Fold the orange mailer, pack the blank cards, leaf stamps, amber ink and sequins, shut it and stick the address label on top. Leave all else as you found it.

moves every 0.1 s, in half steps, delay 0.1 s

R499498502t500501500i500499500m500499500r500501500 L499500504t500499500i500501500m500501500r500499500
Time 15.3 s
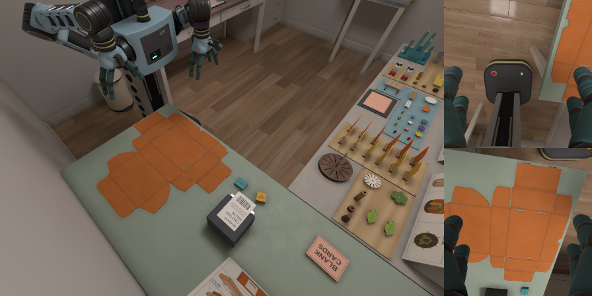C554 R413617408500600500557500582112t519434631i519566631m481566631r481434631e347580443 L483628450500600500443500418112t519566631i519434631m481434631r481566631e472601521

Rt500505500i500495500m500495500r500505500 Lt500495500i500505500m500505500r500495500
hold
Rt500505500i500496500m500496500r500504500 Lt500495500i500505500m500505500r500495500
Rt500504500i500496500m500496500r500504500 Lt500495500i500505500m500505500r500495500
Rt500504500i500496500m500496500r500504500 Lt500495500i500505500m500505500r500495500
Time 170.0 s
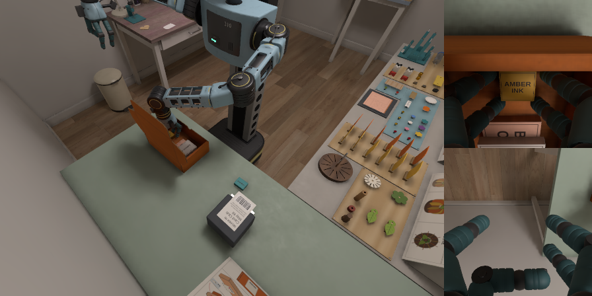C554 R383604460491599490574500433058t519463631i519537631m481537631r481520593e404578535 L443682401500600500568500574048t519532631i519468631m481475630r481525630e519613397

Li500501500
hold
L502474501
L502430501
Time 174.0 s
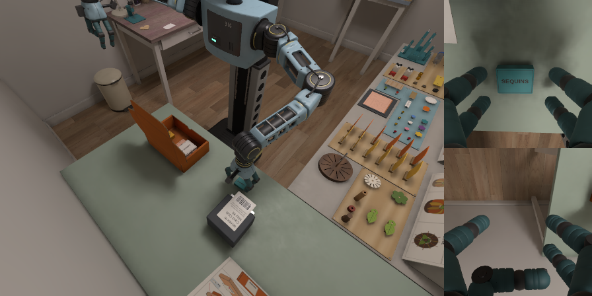C554 R383604459491599490574500433058t519463631i519537631m481537631r481520593e404578535 L520679344500600500424500565064t519540631i519460631m481460631r481540631e579608390

L501526502
L501512502
hold
hold
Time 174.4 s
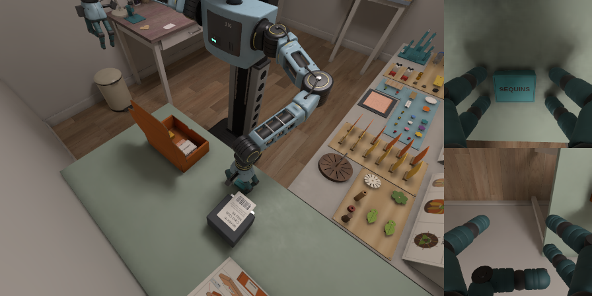C554 R383604459491599490574500433058t519463631i519537631m481537631r481520593e404578535 L520683344500600500425500566064t519540631i519460631m481460631r481540631e578608390

Lt500494500i500506500m500506500r500494500
Lt500488500i500512500m500512500r500488500
Lt500488500i500512500m500512500r500488500
Lt500489500i500512500m500512500r500488500
Lt500497499i500504499m500504499r500496499
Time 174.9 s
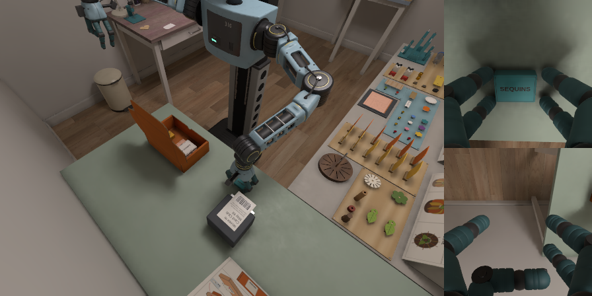C554 R383604459491599490574500433058t519463631i519537631m481537631r481520593e404578535 L520683344500600500425500566046t519530631i519469631m481469631r481531631e578608390

Lt500494499i500510498m500509498r500491498
Lt500491497i500515496m500515496r500486496
Lt500490498i500516496m500516496r500485496
hold
L501490502
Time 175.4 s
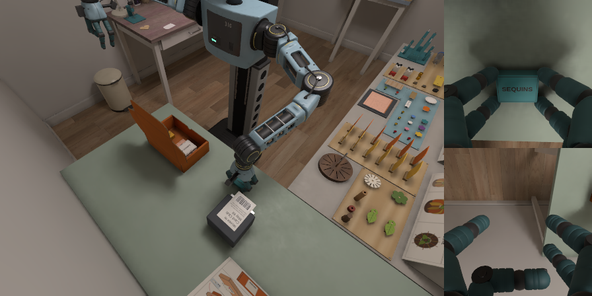C554 R383604459491599490574500433058t519463631i519537631m481537631r481520593e404578535 L520683344500600500425500566039t519527630i519472631m481472631r481527631e578608390

L501480502i500515496
L501462502
L501444504
L501428502
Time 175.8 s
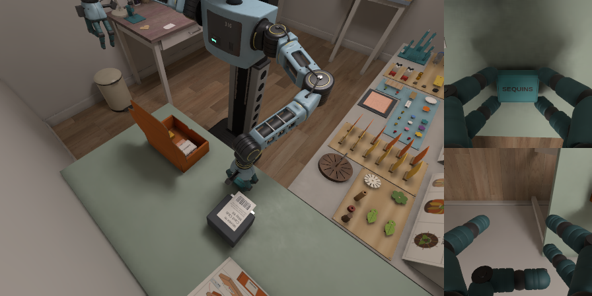C554 R383604459491599490574500433058t519463631i519537631m481537631r481520593e404578535 L520680344500600500425500566040t519528631i519472631m481472631r481527631e579607390

L501424502
L501446502
L501472502
hold
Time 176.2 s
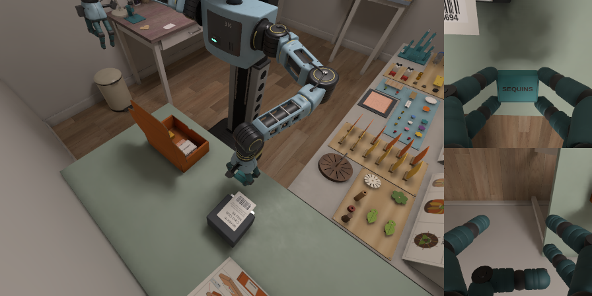C554 R383604460491599490574500433058t519463631i519537631m481537631r481520593e404578535 L520668344500600500425500566040t519528631i519472631m481472631r481527631e581604391

L501498502
hold
hold
hold
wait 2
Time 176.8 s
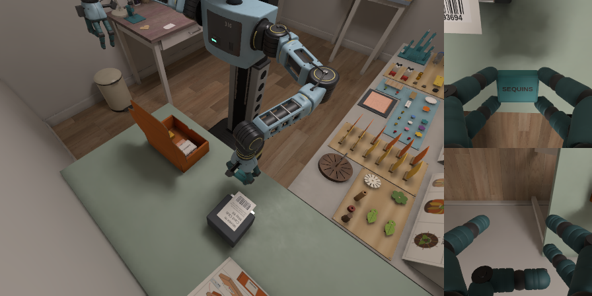C554 R383604459491599490574500433058t519463631i519537631m481537631r481520593e404578535 L520667344500600500425500566040t519528631i519472631m481472631r481527631e580604391

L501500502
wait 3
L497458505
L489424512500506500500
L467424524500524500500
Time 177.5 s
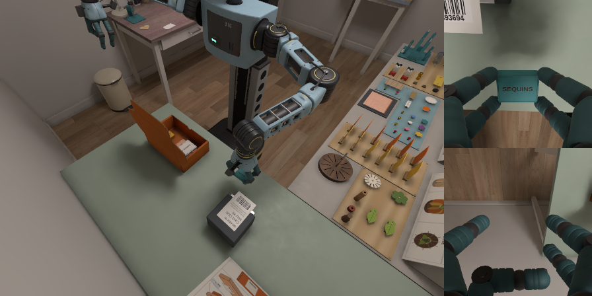C554 R383604459491599490574500433058t519463631i519537631m481537631r481520593e404578535 L519664344500600500425500566040t519528631i519472631m481472631r481527631e580604391

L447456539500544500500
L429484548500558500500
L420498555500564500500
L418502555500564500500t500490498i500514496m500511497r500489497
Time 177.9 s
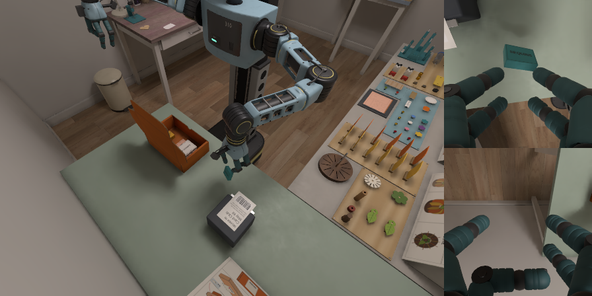C554 R383604459491599490574500433058t519463631i519537631m481537631r481520593e404578535 L510656350500600500445500583023t519521629i519482629m481483628r481517628e577602390

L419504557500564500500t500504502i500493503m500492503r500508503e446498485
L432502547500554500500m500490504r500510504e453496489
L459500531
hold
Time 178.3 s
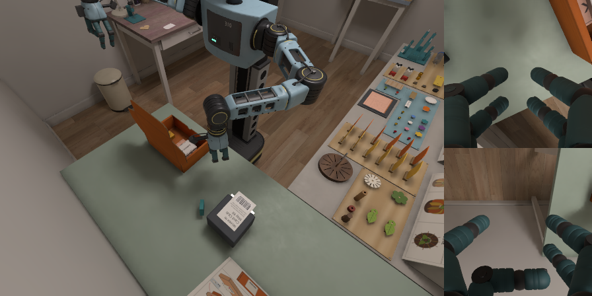C554 R383604459491599490574500433058t519463631i519537631m481537631r481520593e404577535 L496657359500600499478501598026t519522631i519480630m481480630r481520630e569602387

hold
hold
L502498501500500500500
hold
